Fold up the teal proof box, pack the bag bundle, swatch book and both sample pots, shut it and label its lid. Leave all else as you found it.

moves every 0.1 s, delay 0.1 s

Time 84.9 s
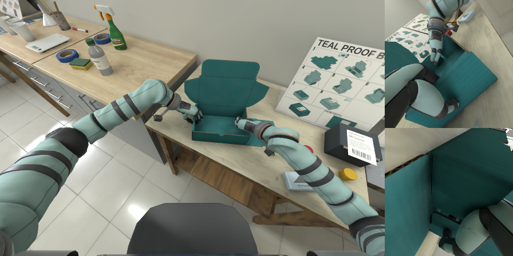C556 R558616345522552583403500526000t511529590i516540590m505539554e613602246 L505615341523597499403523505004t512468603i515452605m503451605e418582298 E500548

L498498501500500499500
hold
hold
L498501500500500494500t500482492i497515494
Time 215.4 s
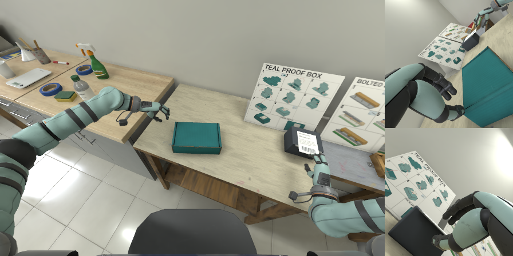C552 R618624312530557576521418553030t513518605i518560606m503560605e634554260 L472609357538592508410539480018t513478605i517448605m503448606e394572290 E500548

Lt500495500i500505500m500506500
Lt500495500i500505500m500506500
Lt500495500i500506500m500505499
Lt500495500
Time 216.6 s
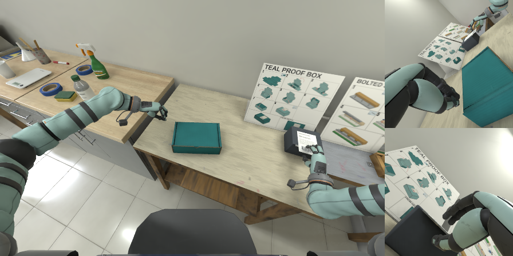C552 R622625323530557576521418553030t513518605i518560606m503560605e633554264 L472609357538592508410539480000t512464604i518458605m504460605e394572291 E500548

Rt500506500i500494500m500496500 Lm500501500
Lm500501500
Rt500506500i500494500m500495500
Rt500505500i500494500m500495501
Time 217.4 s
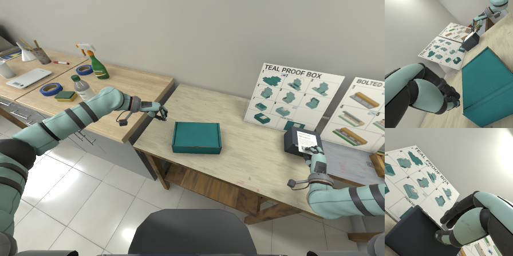C552 R622625323530557576521418553011t513527605i518550606m503552605e633554265 L472609357538592508410539480000t512465604i518458605m504459605e394572291 E500548

Rt500506500i500493500m500495500 Lm500500499
Rt500506500m500494500 Lt500497499
Rt500501499i500498499m500494500
Rt501507497i499494498m500499499
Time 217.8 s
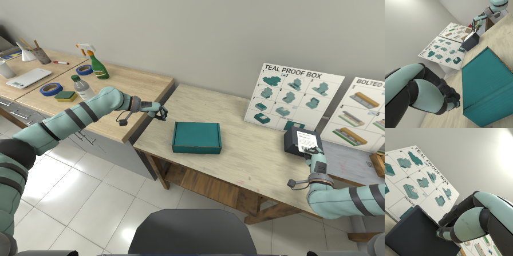C552 R622625323530557576521418553001t513531606i518544606m503545606e633554265 L472609357538592508410539480000t512466604i518460605m504459604e394572291 E500548

Rt501514494i499490496m501498497
Rt502519492i499488495m501496496
Rt502518493
Rt502516494i498488495
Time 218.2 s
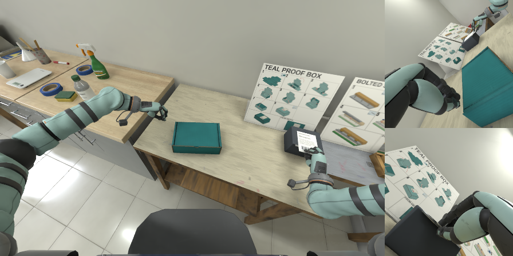C552 R622625323531557576521418553000t513533604i519543606m504545604e633554265 L472609357538592508410539480000t512466604i518460605m504459604e394572291 E500548

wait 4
Li500499500
hold
Lt500497498
hold
hold
R500494502
R501487504e500489502
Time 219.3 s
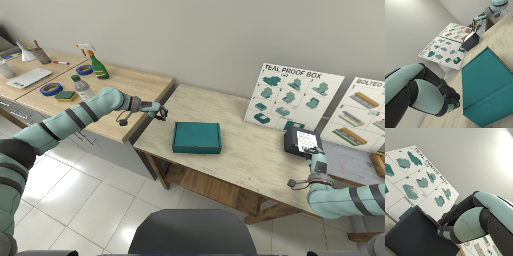C551 R622625323531557576521418553000t513533604i520543606m504544604e633553264 L472609357538592508410539480000t512467604i518460605m504459604e394572291 E500548

R502484506t502516494i497488495m500498500e501486500
R502483508
R503480509
R503477509i496487494m500497498
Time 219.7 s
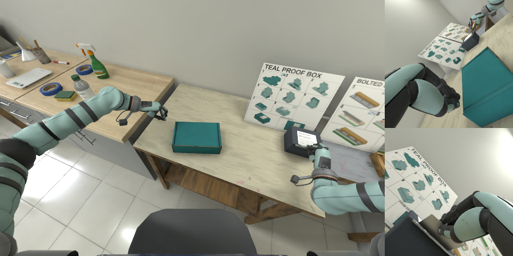C552 R623618326531557576521418553000t513536604i520542605m504544605e634546263 L472609357538592508410539480000t512467604i518460605m504459604e394572291 E500548

R503475509
R504475509t504510496i497490495m500494497
R504472507t504504499i500498499m500495498
R501468504t506504499i500498499
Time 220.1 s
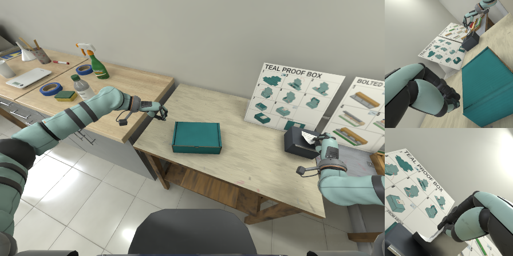C552 R625608330531558576521418554000t509539602i516537603m503546605e635538257 L472609357538592508410539480000t512467604i518460605m504459604e394572291 E500548

R489469502501499500500
R476472503501498500500
R463482505500497500500t507506498i500497499m501494497
R453494506500496500500i500496498e496509524
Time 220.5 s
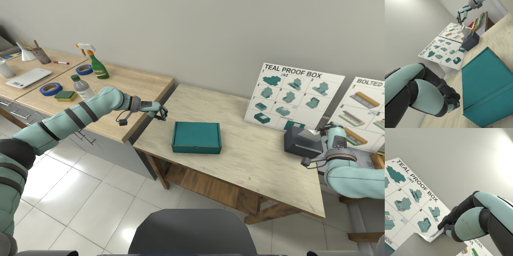C552 R618596332529557577520418554000t510538603i517537603m503546606e635534255 L472609357538592508410539480000t512467604i518460605m504459604e394572291 E500548

R449499507501495500500t508507497i499495497m500494496e493513534
R449500506500495500500t508508497i499494497m500493496
R449500506500495500500t509509496
R449499506501495500500
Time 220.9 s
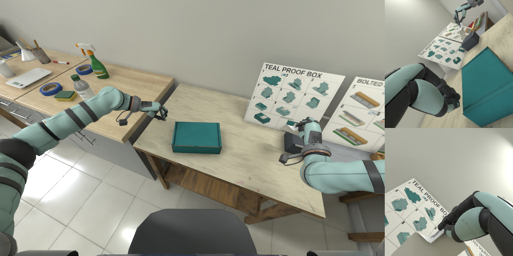C552 R596595335524558578517418555000t509538602i517537603m503545605e631540269 L472609356538592508410539480000t512467604i518460605m504459604e394572291 E500548

R448499505501495500500t510509496i499494497
R449499505500495500500t510509497m500493496 Lt500497499
R449499506500496500500e474522536
R449499506500496500500e471521535
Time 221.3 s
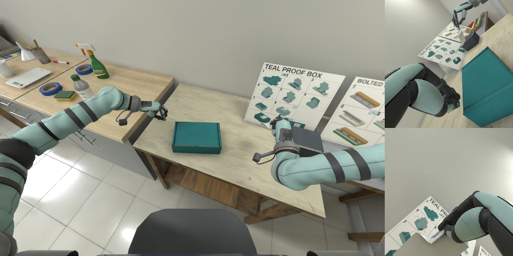C552 R573596338518557580513418556000t507538602i515536603m503545605e622551285 L472609356538592508410539480000t512467604i518460605m504459604e394572291 E500548

R449499506500495500500t513511496e469521531
R449500505500495500500e467521528 L500499499
R449499505500495500500e465520526
R449499505500495500500e463518524
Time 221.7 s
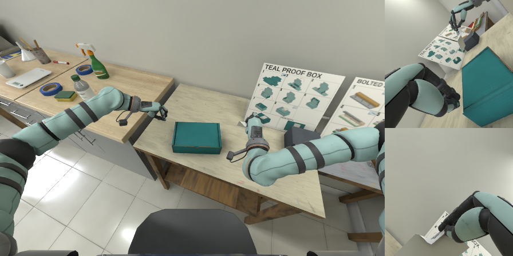C552 R550596342513557581509418557000t507538603i515536603m503545605e608561298 L472609357538592508410539480000t512467604i518460605m504459604e394572291 E500548

R449499505500495500500e461515522
R450499505500495500500e460512519
R450499505500495501500e459509516
R452500505500495501500e460507514
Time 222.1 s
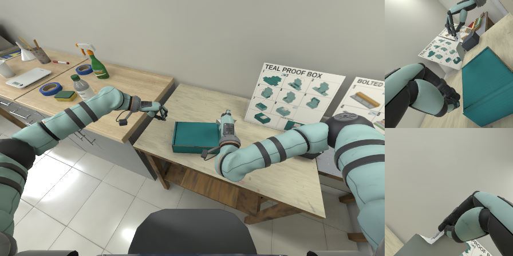C552 R528597345508558581505418557000t508538603i515536603m503545605e590567306 L472609356538592508410539480000t512467604i518460605m504459604e394572290 E500548

R463505504501496500500e468507509
R477512503500497500500
R490509502
hold
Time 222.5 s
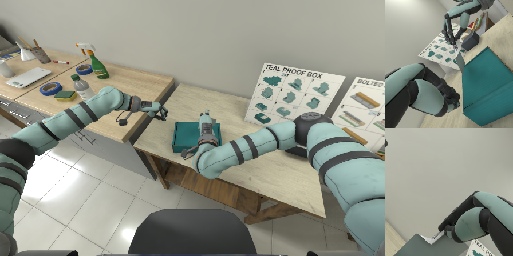C552 R514600347505557582503418557000t508538603i515536603m503545605e581570308 L472609356538592508410539480000t512467604i518459605m504459604e395572290 E500548

hold
hold
hold
hold
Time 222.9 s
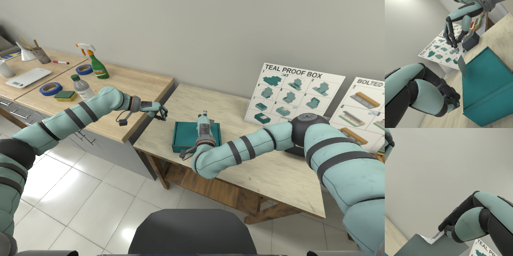C552 R513601348504558582503418558000t508538603i515536603m503545605e580570309 L472609356538592508410539480000t512467604i518459605m504459604e394572290 E500548

hold
R502499498
hold
hold
R501498499
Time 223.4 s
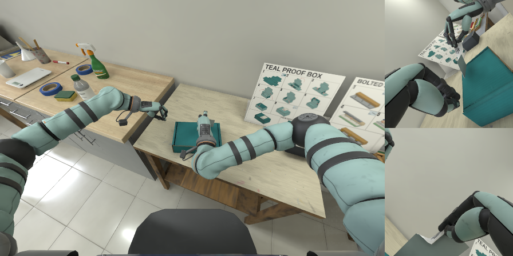C552 R513601347504558582503418558000t508538603i515536603m503545605e581570308 L472609356538592508410539480000t512466603i518459605m504459604e394572290 E500548

Lt501496499
R500499501501498500500i501493497
R499500504501492500500 Li500501499
R499502506500488500500
R499503506500487500500
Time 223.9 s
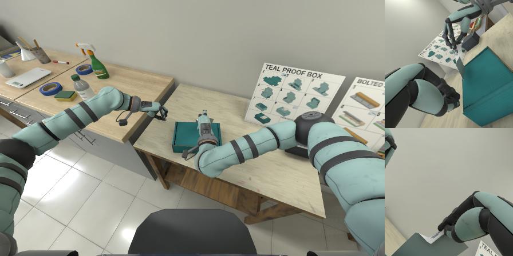C552 R513601349498557582498418557000t508538603i516536603m503545605e582569309 L472609356538592508410539480000t512466604i518459605m504459604e394572290 E500548

R500504505500490500500
R500504502499494500500 Lt500497499i500499500
R500505497
R500506491
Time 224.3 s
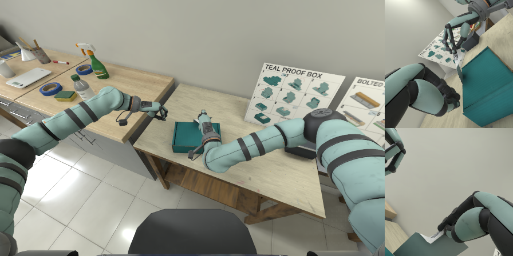C552 R512604351487558581491418557000t508538603i516536603m503545605e586566308 L472609356538592508410539480000t512466604i518460605m504459604e394572290 E500548

R500507487
R500508486e497508498
R500508487499500500500e497507499 L511501501500500501500
R501509488e498508498 L531508506500500503500
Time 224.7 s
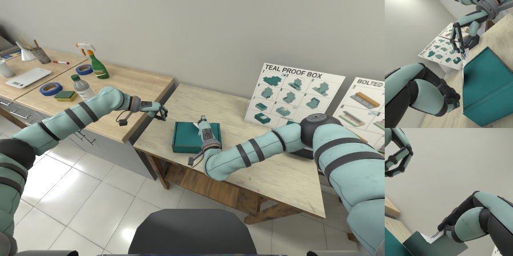C552 R511608346487558580491419557000t508538603i516536603m503545605e586570307 L474610357538592508410538480000t512466604i518460605m504459604e396572292 E500548

R501511489499500500500 L547512510499500505500
R501511490499500500500i500492496 L552513511499499506500
R501512491499500500500 L548512508499499506500
R500512491499500500500 L537508503500500506500
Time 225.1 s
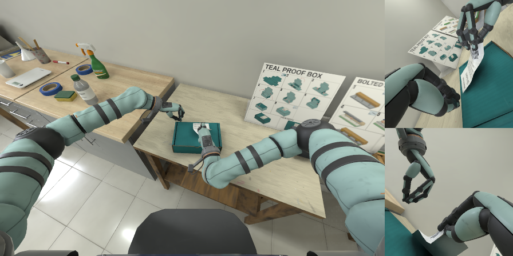C552 R511613342487559580491419559000t509538603i517536603m503545605e585573306 L492616361531595506407532479000t512466604i518460605m504459604e407573300 E500548

R500511491 L527505500500500506500e524491515
R499512491 L523504499499500507500t500497499
R499510493 L518502498499499506500
R500505496 L509500499
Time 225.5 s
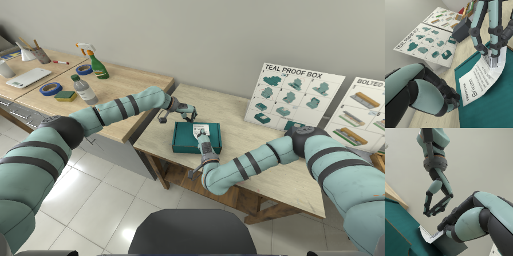C552 R511619339487560579491420559000t509539602i517536603m502546605e584579304 L504619361521598504405522479000t511466604i518460605m504459604e420569308 E500548

L502499499
R500501500t511508497i499490495m501491496
Li501499500
hold
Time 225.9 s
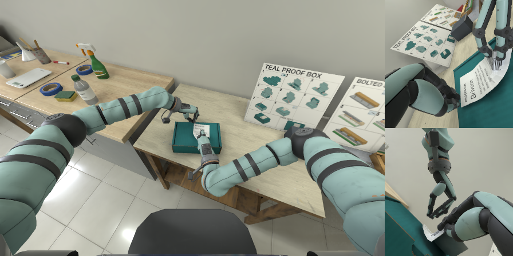C552 R511619338487560579491420559000t509540602i517536603m502546605e584579304 L505619362521598505405521479000t511466604i518460605m504459604e421569308 E500548

L502499499500500501500
L514504498499500503500
L527509497499500506500
L524510497499500505500
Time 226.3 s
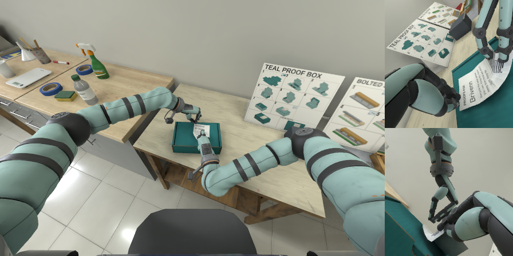C552 R511619338487560579491420559000t509540602i517536603m502546605e584579304 L509621361518598504404518478000t511466604i519460605m504459604e423569309 E500548

L512508498500500503500
L503508498
L500508497500500500500
R500502499 L499506494t501494498i500501499m500502500
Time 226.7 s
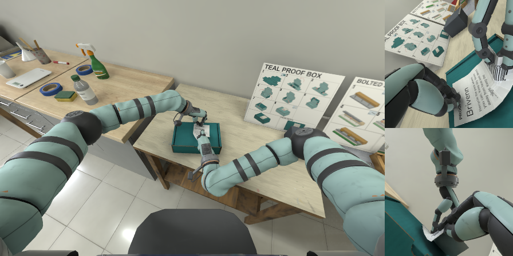C552 R511619339487560579491420559000t509540602i517536603m502546605e584579304 L514625361514599503403514478000t511465603i519460605m504459604e430570311 E500548

R501504499 L499505490t502485494i499508496m500505498
R502505500 L500504487t505476487i498514491m501509495
R502505500 L500503486t505475487i497513492m501509495
R502505500t510507498m502489495 L499503486
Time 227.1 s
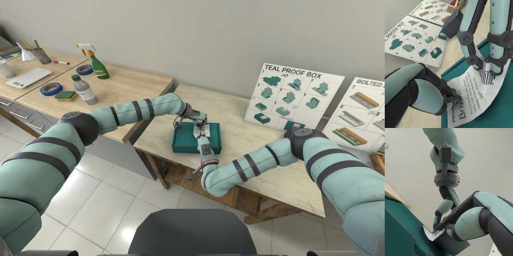C551 R511620338487559580491419559000t509542601i517536603m502547606e584580304 L514626356514599504403514478000t511459601i517464603m502460603e427569311 E500548

L499504487t505480489i499512493
L499506491m502508496
L500508493
R502504501 L500509494i499513493
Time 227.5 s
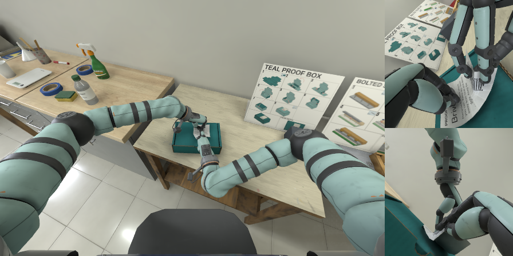C551 R511620338487559580490419559000t509543601i517536603m502548606e584580304 L514625354514599504404515478000t510458601i517464603m502459604e426569310 E500548

Rt510505498m502487493 Lt506480489
Lt505482490i500511494m502508496
Lt503490495i500506498m502505498
R501499500500500500500 Lt502497498i502500500m502502499
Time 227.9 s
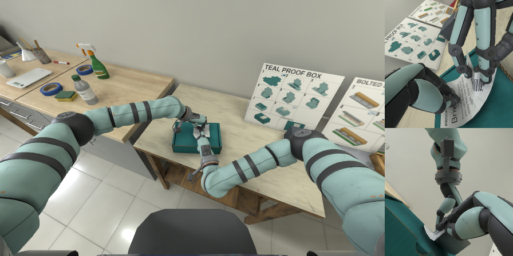C551 R511620338487559579490420559000t509543601i517535603m501548606e584580304 L513625354514599504404515478000t510458601i517464603m502459604e425569310 E500548

Lt501504501i502496502m502500501
hold
Lt499503500i502494502
R500499500
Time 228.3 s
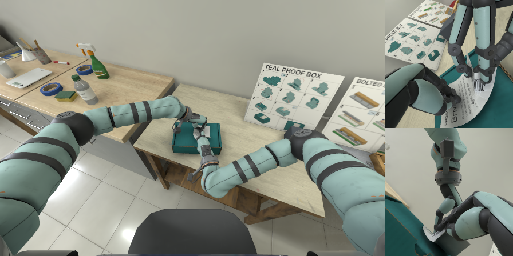C551 R511620338487559580490419558000t509542601i517535603m501547606e584580304 L513625353514599503403514478000t511462602i518465603m503459605e425569310 E500548

Lm499500500
Lt499501500i503493503
Lm499499501
Rt509506497i500492496 Lt499501500i504493503
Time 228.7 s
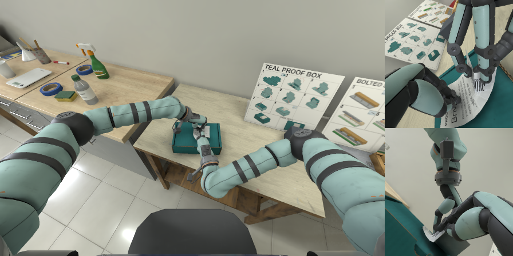C551 R510620337487559579490420559000t509541602i517534603m501547606e584580304 L513625353514599503403514478000t510462601i518466603m503459604e425569310 E500548

R500499500t509506498m504488493 Lt498501500i504493503
Rt508506497i502492496 Lt498502500
Ri502494497 Lm500498501
Ri502497499
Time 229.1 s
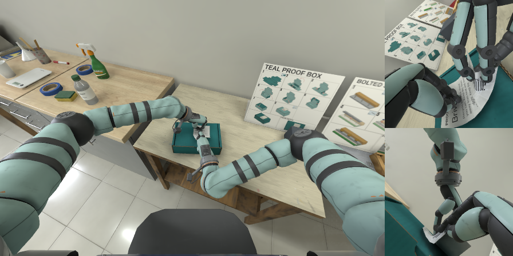C552 R510619337487559579490419559000t507540602i516533602m507546606e584580304 L514625353514599503404515478000t510462601i519465603m503459605e425569310 E500548

Rt510508497i503498499m497489494
Rt506505498m496492496 Lm499498501
Rt499500499i501500500m499499500 Li504493503
Rt496497499i501501501m501502501 Lt498502500
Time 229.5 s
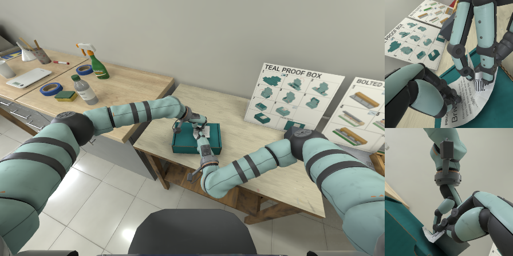C552 R510619337487559580490419559000t509540601i518533602m505547606e584580304 L513625353514599503403514478000t510463601i519465603m502459604e425569310 E500548

Rt496496499i501502501m502503501 Li504492503
Rt497495499i500503501m501503500
R501499499t498494500i499503501m502503499
Rt500488502i498510501m500505499
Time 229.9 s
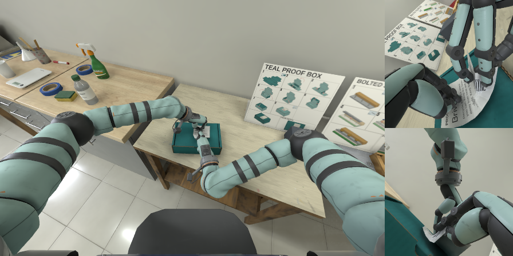C552 R510620337487559579490420559000t507538599i518535603m507550606e584580303 L514625353514599503404514478000t510463600i519465603m502459604e425569310 E500548

Rt503484505i497518502m498503500 Lm500498502
Rt505482506i498520501m496502500
Rt507480506i498519500
Rt508479505i500510500 Li504492503
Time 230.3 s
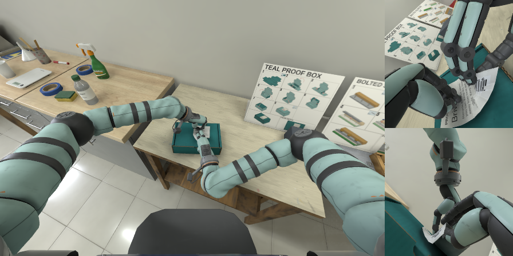C551 R510619337487559580490419558007t509534601i516552604m505554606e584580304 L513625353514599503403514478000t510463600i519465603m502459605e425569310 E500548

R501503499499500500500t508479504i502501501 Lt498502500
R502505498t506479504i502496502
R502504498499501500500t505478503i502495501 Lm499498502
Rt504477503i500497500m499500499
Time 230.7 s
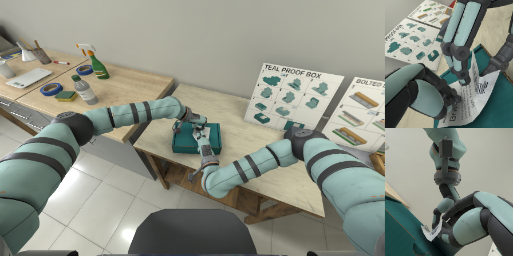C551 R511620337487559579491420559012t515530603i518555606m504554606e584580304 L513626353514599503403514478000t510463600i519465603m503459605e425569310 E500548

Rt503476503 Li505492503m499497502
hold
Rt502477502 L499508500
R499501500t502477501 L499504499
R499499500t502478501 L498500499
